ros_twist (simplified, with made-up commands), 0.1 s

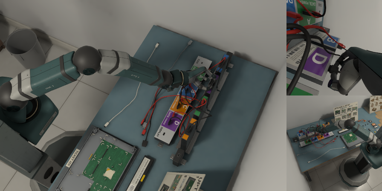R 555 -618 163, 3 -90 -43, 100 -1 9, 7, tips 13 32 106, 18 63 108, 6 45 63. Base. Camera -136 -764 1431, 35 28 -89, 49 -87 -7

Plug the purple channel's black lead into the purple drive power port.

twist: {linear: {x: -0.005, y: 0.002, z: -0.005}, angular: {x: 0.02, y: -0.03, z: -0.02}}
gripper: {position: 0.000}
thumb: {thumb_x: 0.000, thumb_y: 0.000, thumb_z: 0.000}
index: {index_x: 0.000, index_y: 0.000, index_z: 0.000}
middle: {middle_x: 0.000, middle_y: 0.000, middle_z: 0.000}
cmd_vel: {linear: {x: 0.000, y: 0.000}, angular: {z: 0.00}}
